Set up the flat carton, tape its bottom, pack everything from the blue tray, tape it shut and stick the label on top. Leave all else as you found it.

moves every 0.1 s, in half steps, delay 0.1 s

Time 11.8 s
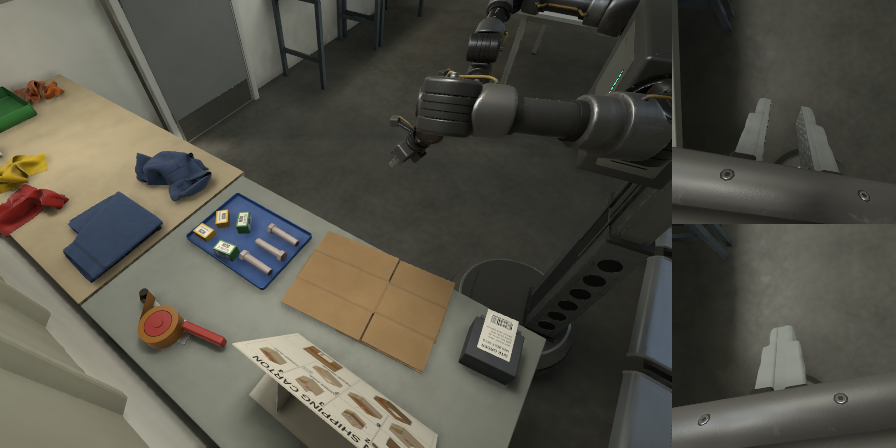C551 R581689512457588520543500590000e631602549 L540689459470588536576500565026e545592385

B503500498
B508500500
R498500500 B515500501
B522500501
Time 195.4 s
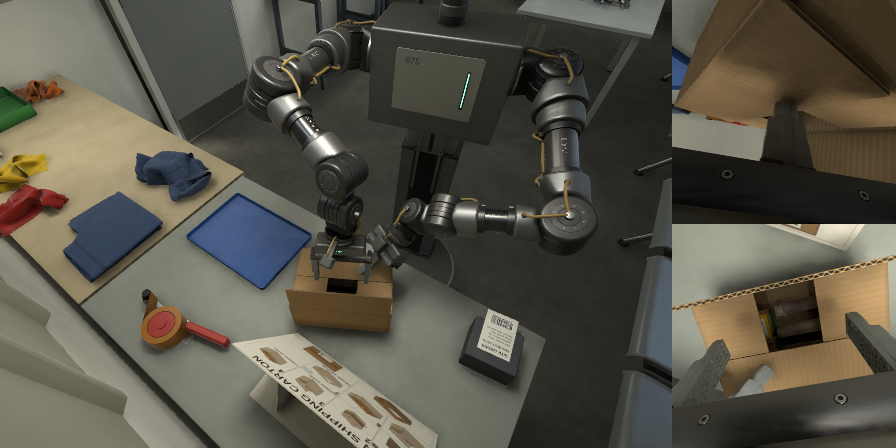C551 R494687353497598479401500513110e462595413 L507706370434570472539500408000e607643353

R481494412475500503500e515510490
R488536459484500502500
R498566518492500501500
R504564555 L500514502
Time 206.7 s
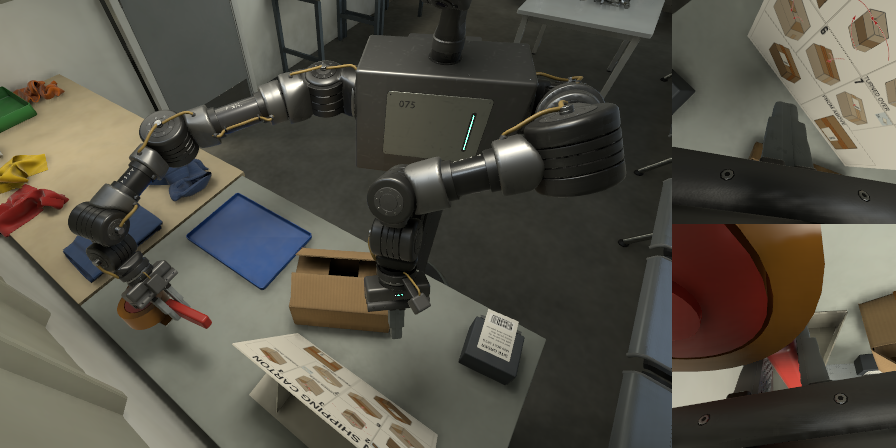C551 R396695340550578463548510587022e400621411 L520669311503591459400500493000e571576334

R509356489468518480500 L508496505
R511354489468518480500 L508496505
R511356489468516480500 L508496505500498500500e499486508
R507356491466516480500 L508498505e497482512
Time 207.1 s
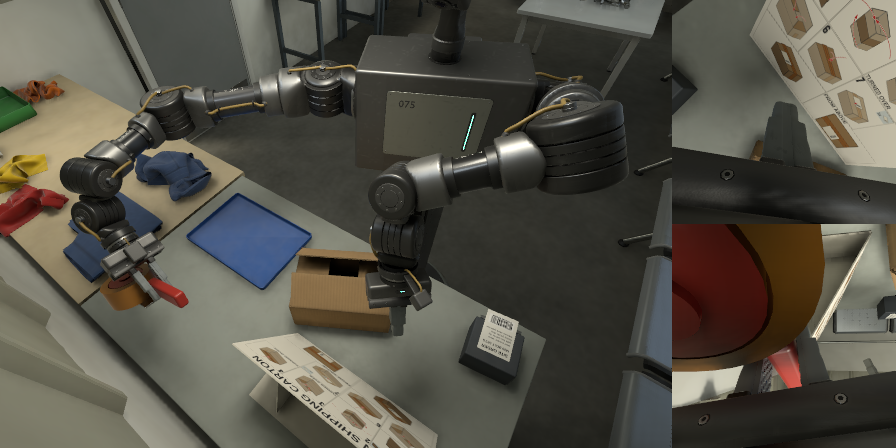C551 R398666338554560441561520576022e395617431 L521668312503591460400500493000e572576334

R505356490466516480500 L506496505e497482512
R507360493468518480500 L508496505e501488506
R513366489468518480500 L508496505
R524376484468518480500 L510496503500498502500
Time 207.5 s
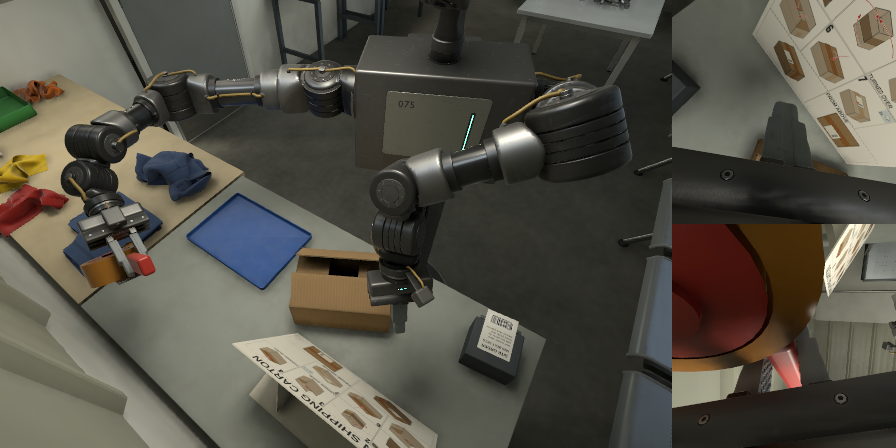C551 R399638336553536423574525563022e395615446 L522667313504591459400500492000e571572336

R537388478466516480500 L508496503
R549408471466516480500 L508498505500498500500
R560426466468518480500 L506498505
R577446458468518480500 L506496505
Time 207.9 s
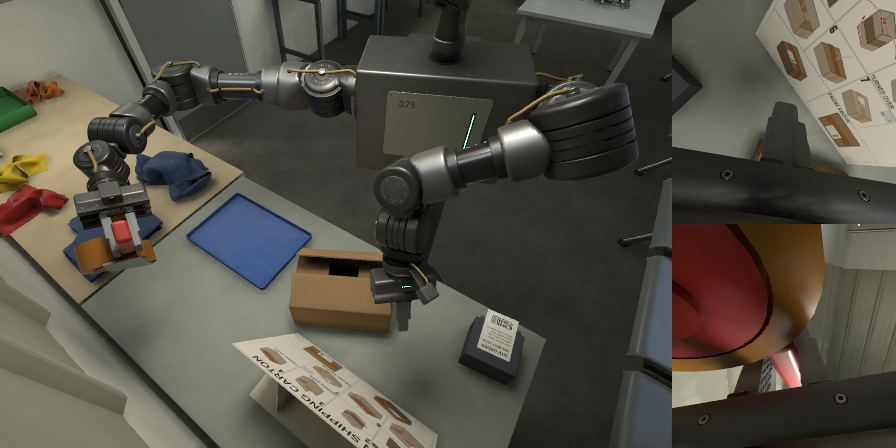C551 R407617331547510412584526547022e396613455 L523667314504591459400500491000e572571336

R590462451468518480500 L506496505
R602476447468518480500e491528449 L508498505500498500500
R609484441468518480500e494542423 L508498505
R611488441468518480500e499556399 L508496505
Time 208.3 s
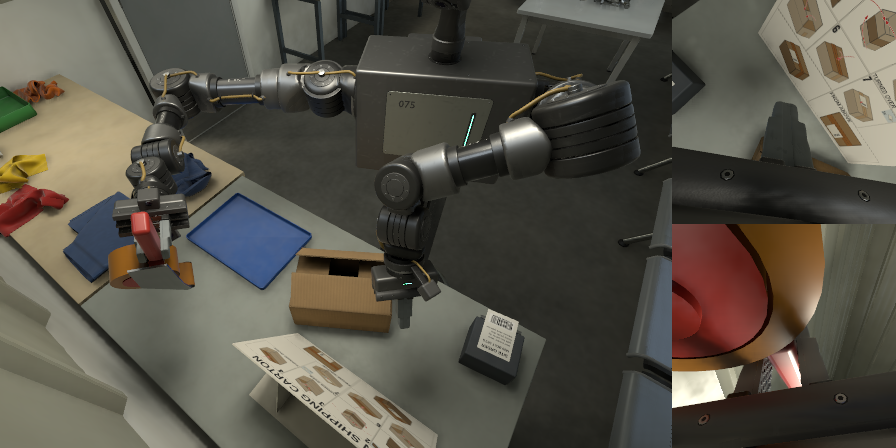C551 R426610321534483408593522530022e395617450 L524666315504591459401500490000e573571336

R613492442468518478500 L506496505
R613490442468518478500 L506496503500498500500
R604492447470516481500 L508498503
R568496465481510488500 L506498503
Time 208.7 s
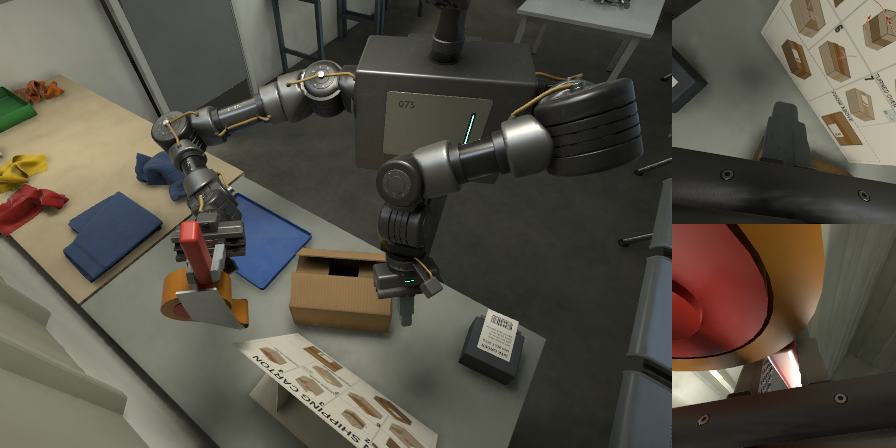C551 R448608309518459411598512515022e398631426 L525665315505591459401500489000e573570336

R530498487
hold
hold
hold
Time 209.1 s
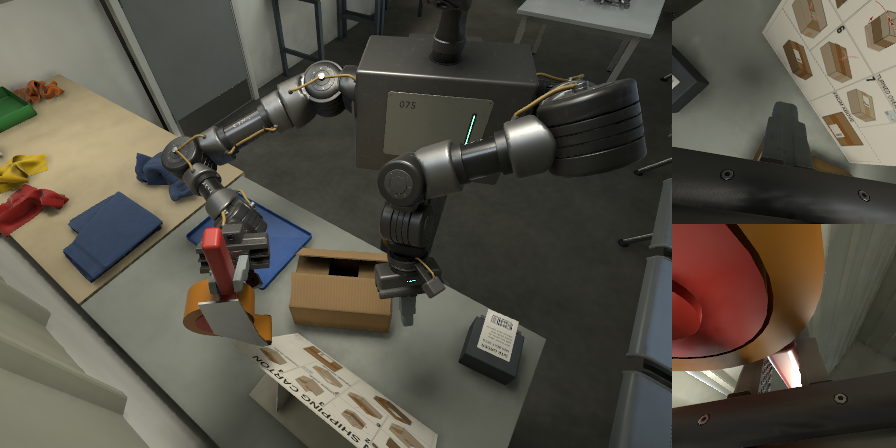C551 R454608307514453413599509511022e403641414 L526665316505591459401500489000e573570336

hold
hold
R506496497 L506500499
R506496499 L508498499
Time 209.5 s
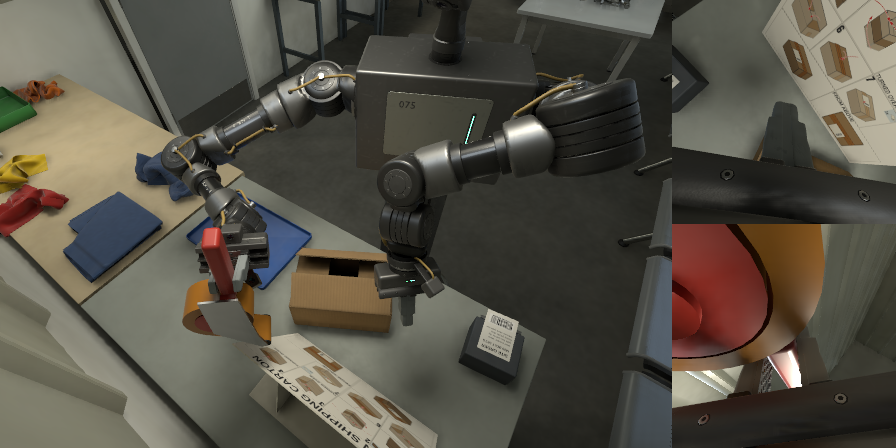C551 R455608306514453413599509511022e403641414 L526665315505591460401500489000e573570336

hold
hold
hold
B496500496
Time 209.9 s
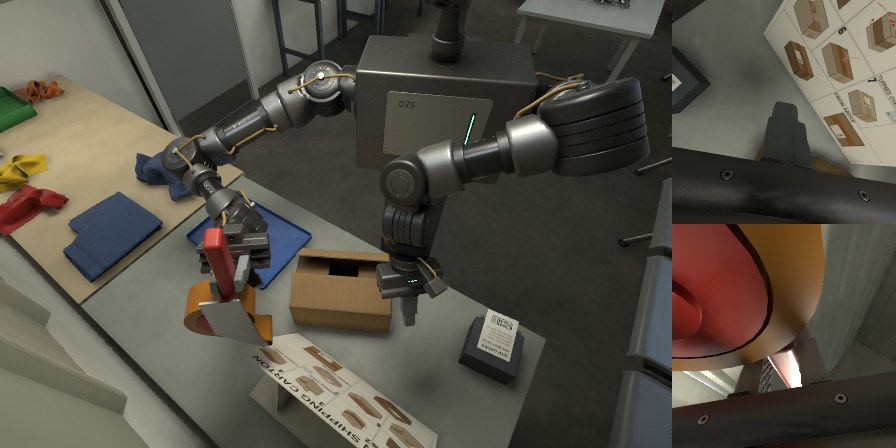C551 R455608306514453413599509511022e404641413 L527665315505591459401500489000e574570335

B485500486
B470501470
R502490516 L501494512 B456502455
B447503446
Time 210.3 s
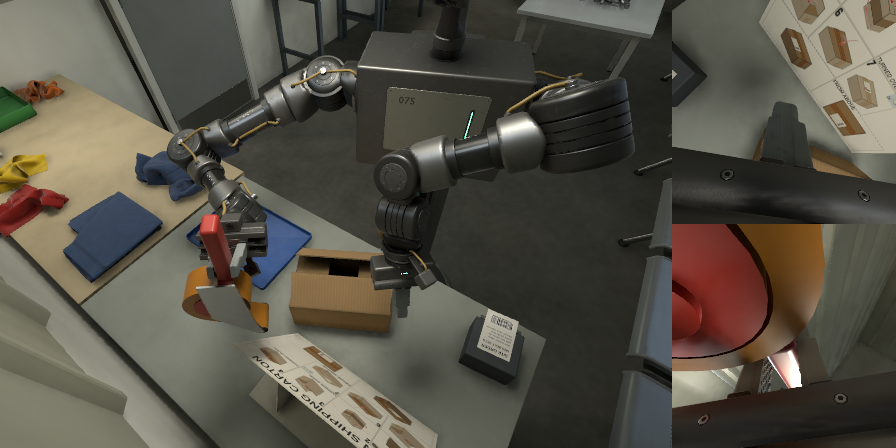C551 R450609317509454412599509506022e404641424 L522666323502592460400500494000e572570341

R502490522 L500492518 B443503445
R503492508498502502500 B446503448
R507498495 B456502458
B469501471
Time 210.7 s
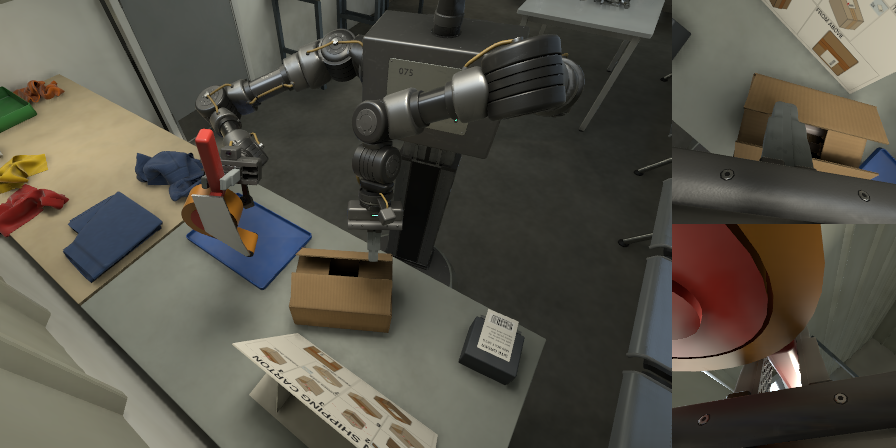C551 R440607361496452412599509490022e410641470 L512664355496591459400500510000e563570361

L501506486 B486501488
R500502486500498500500 L501506490
hold
R501498494 L500502496
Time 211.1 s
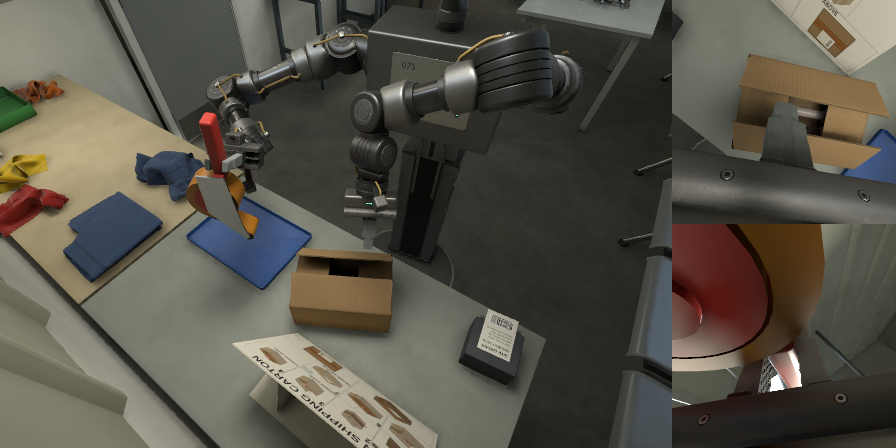C551 R439608369493453412599509487022e414642485 L510665361495591459401500513000e561570369

hold
hold
hold
hold
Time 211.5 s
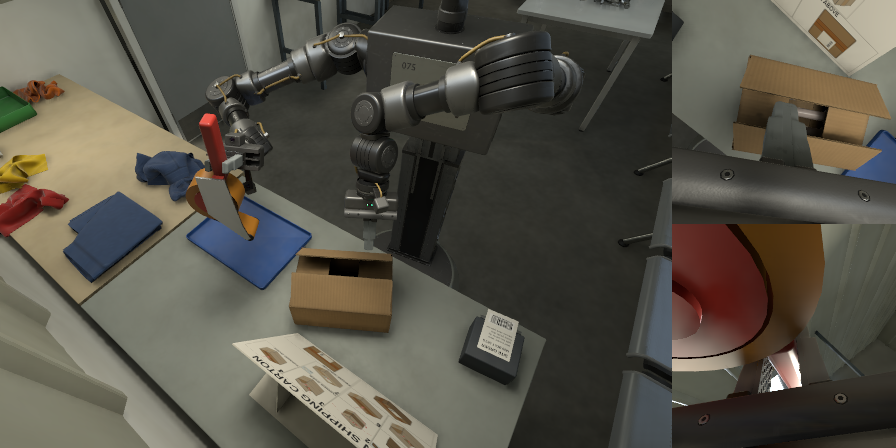C551 R439607369493453412599509487022e414641484 L511665361495591459401500513000e561570369

hold
R502502498 L500502500 B500500500
R502508502e500512500 L502510502e500512500
R502518502e500520500 L502520502e500522500
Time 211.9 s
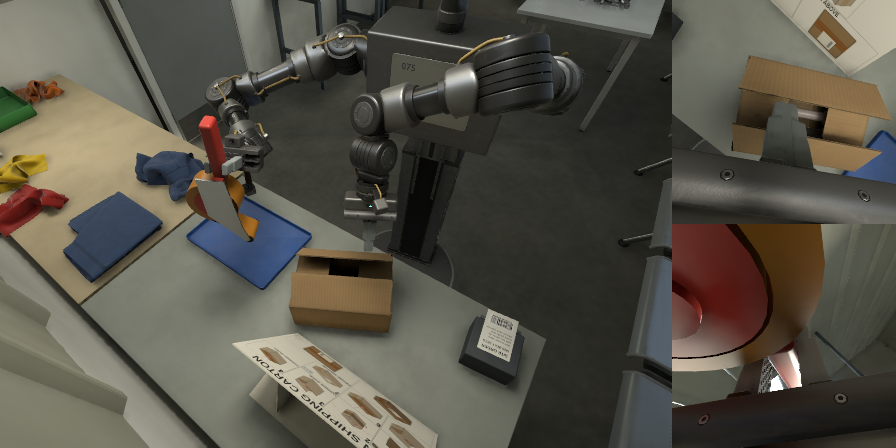C551 R439608368493453412599509487022e414642484 L510666360495591460401500513000e561570369

R502518500e498522500 L502522500e502522500
R500508498
hold
hold
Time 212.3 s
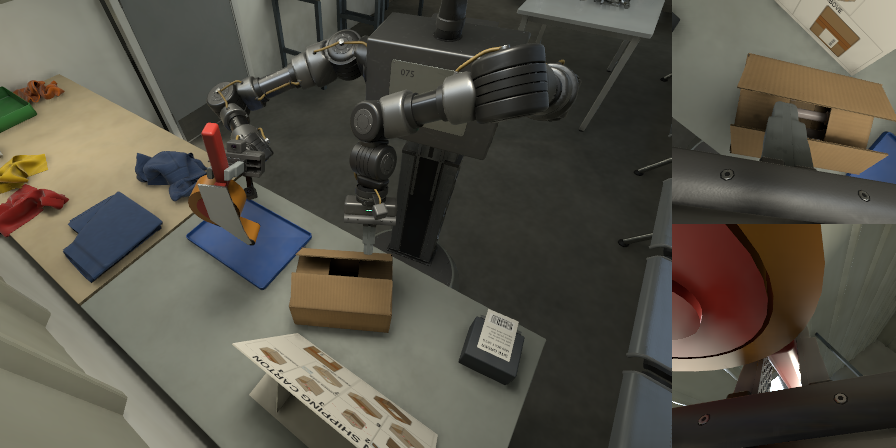C551 R439612368493453412599509487022e414645484 L510669360495591460401500513000e562574369

hold
hold
R502500500 L500502500502498502513
R502512500 L498508502508482519500
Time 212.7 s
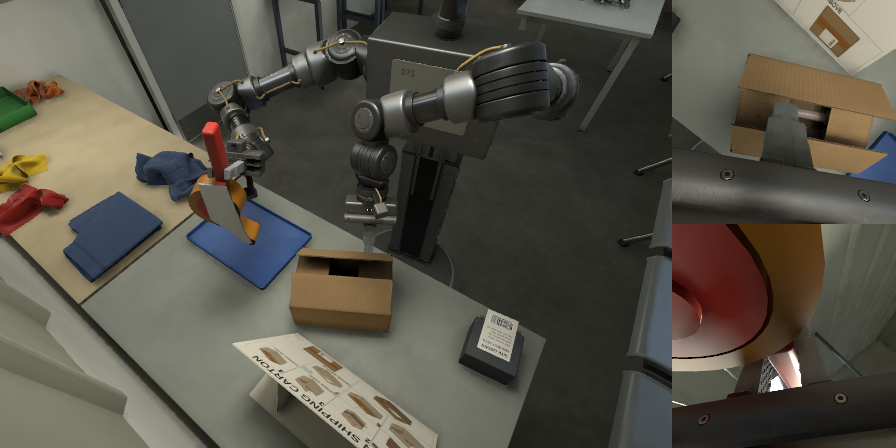C551 R439611368493453412599509487022e414645484 L510669360495591460401500513000e562573369

R502526500 L496514504516466536525
R504534498 L497518506524456543500
R504534498 L496518504527454545517
R502534498 L495518506530456543500
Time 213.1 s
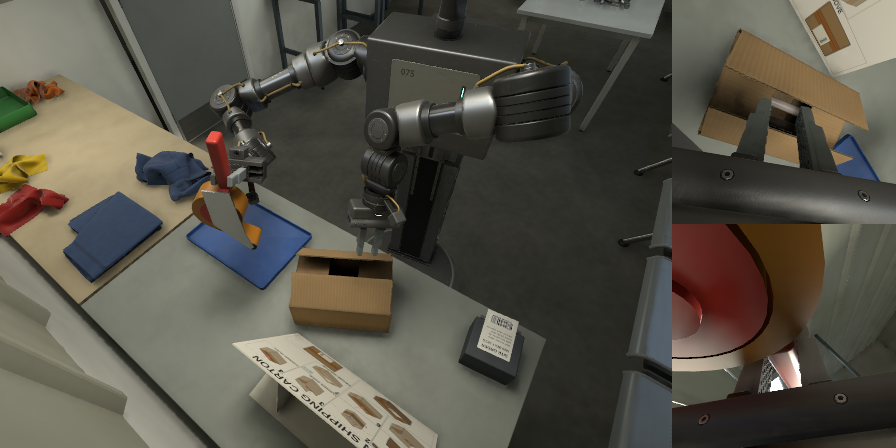C551 R439617368493453412599509487022e415648485 L509672361481593468404476487032e568577361

R500534500 L495518508532456540512
R502534500 L493518507534456538500
R502534502 L493518505538456536513e562550450
R502534500 L495516506541458535500
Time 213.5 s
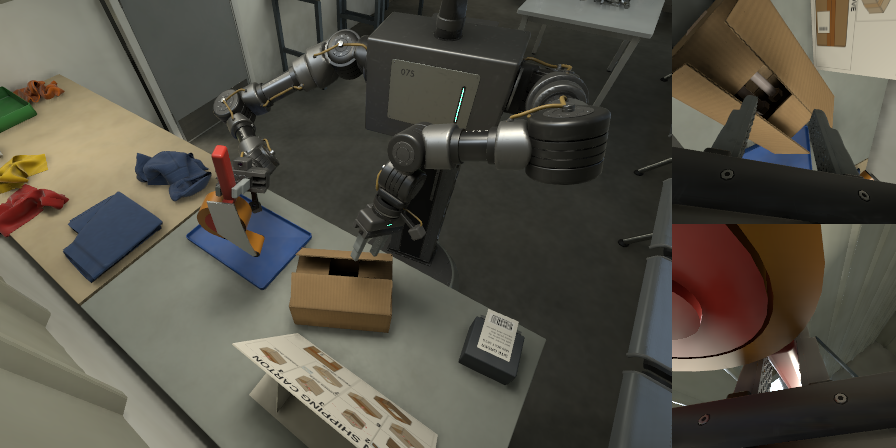C551 R439625368493453412599509487022e417652485 L508676362463591479424458451056e580587349

R502534498 L497516506543458533512
R502534498 L495514506545460529500
R502534500 L495514506547462527512
R502534502e504510498 L495514506549462527500
